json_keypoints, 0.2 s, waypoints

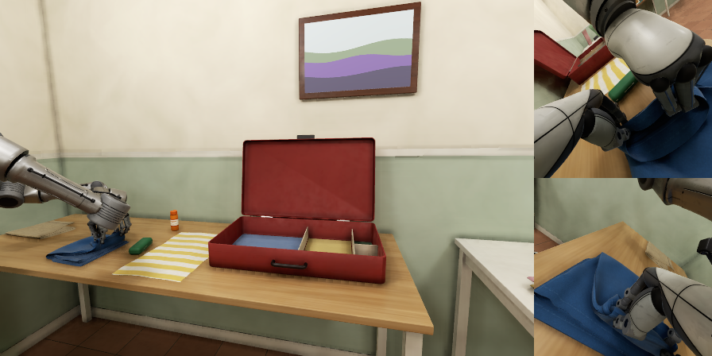R 543 -127 51, 0 1 -100, 0 100 1, 1, tips 16 33 134, 25 49 134, 4 51 135, -11 51 131. L 662 -128 50, 0 0 -100, 0 100 0, 0, tips 19 -51 132, 24 -69 135, 6 -67 135, -12 -63 131. Base. Camera -449 -1246 509, 95 29 -14, 28 -96 -2
{"right": {"points": [542.8, -127.2, 171.4, 543.0, -137.2, 51.3, 543.0, -115.9, 51.4], "thumb": [15.7, 32.8, 133.7], "index": [24.8, 49.2, 134.1], "middle": [4.4, 51.4, 135.4], "ring": [-11.5, 51.5, 131.1]}, "left": {"points": [662.3, -127.9, 170.5, 662.2, -117.4, 50.5, 662.2, -137.9, 50.4], "thumb": [18.8, -51.0, 131.7], "index": [24.0, -68.5, 135.1], "middle": [6.3, -66.8, 134.5], "ring": [-11.5, -63.3, 131.2]}, "base": [0.0, 0.0, 0.000]}

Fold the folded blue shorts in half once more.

{"right": {"points": [542.8, -128.8, 170.3, 542.8, -138.3, 50.3, 542.9, -118.3, 50.4], "thumb": [20.6, 70.2, 117.6], "index": [18.7, 30.7, 124.3], "middle": [5.3, 40.1, 129.4], "ring": [-11.5, 52.1, 131.0]}, "left": {"points": [662.6, -129.8, 170.1, 662.5, -119.5, 50.1, 662.5, -139.5, 50.1], "thumb": [21.8, -78.9, 115.7], "index": [21.9, -48.4, 127.7], "middle": [6.0, -57.6, 130.7], "ring": [-11.6, -64.1, 131.2]}, "base": [-0.1, 0.0, 0.000]}
